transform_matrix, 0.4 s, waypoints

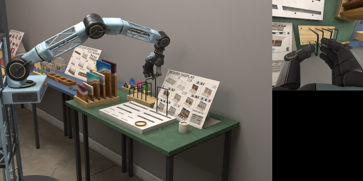R 876 207 218, -19 29 -94, -52 78 35, 16, tips 0 -21 175, 30 18 178, 0 19 178, -30 18 178. Base. Camera 505 -2070 812, 11 95 -29, 99 -12 0
matrix: -0.831 -0.522 -0.191 0.876 -0.556 0.778 0.292 0.207 -0.004 0.349 -0.937 0.218; gripper: 0.016; thumb: 0.000 -0.021 0.175; index: 0.030 0.018 0.178; middle: 0.000 0.019 0.178; ring: -0.030 0.018 0.178
base: 0.000 0.000 0.000

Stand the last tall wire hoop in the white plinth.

matrix: -0.832 -0.522 -0.190 0.873 -0.555 0.779 0.292 0.211 -0.005 0.348 -0.937 0.207
